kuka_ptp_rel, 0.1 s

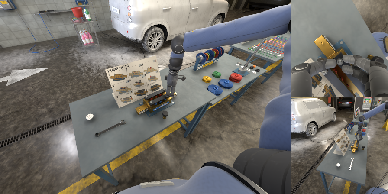R joints 116 52 -128 116 -68 6 -5, 670 -352 106, 0 0 -100, -91 41 0, 14, tips 0 -20 159, 15 17 160, -15 17 160. Torso joints 720. Base. Head -15 46. Camera 134 -29 696, 67 -17 -72, -26 -97 0

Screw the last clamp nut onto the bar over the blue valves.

PTP_REL {A1 0.44, A2 -0.21, A3 -0.64, A4 0.04, A5 0.44, A6 0.18, A7 -10.23}
GRIP(14.4)
